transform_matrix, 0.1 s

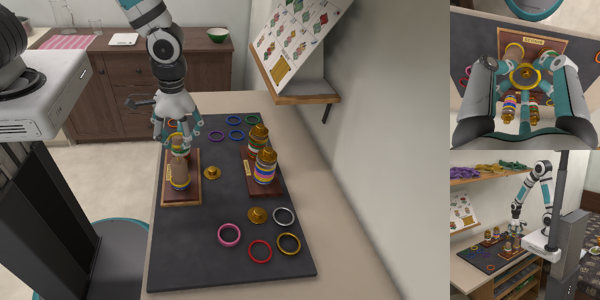R 417 -22 1015, 0 1 -100, 70 71 1, 55, tips 0 -35 146, 34 -11 146, 21 29 146, -21 29 146, -34 -11 146. Base. Camera 473 -573 1464, 10 73 -67, 99 -11 3
matrix: -0.710 0.704 0.000 0.417 0.704 0.710 0.007 -0.022 0.005 0.005 -1.000 1.015; gripper: 0.055; thumb: 0.000 -0.035 0.146; index: 0.034 -0.011 0.146; middle: 0.021 0.029 0.146; ring: -0.021 0.029 0.146; little: -0.034 -0.011 0.146
base: 0.000 0.000 0.000

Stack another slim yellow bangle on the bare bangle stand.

matrix: -0.710 0.704 -0.002 0.414 0.704 0.710 -0.002 -0.048 0.000 -0.002 -1.000 1.003; gripper: 0.040; thumb: 0.000 -0.032 0.145; index: 0.031 -0.010 0.145; middle: 0.019 0.026 0.145; ring: -0.019 0.025 0.145; little: -0.030 -0.010 0.145
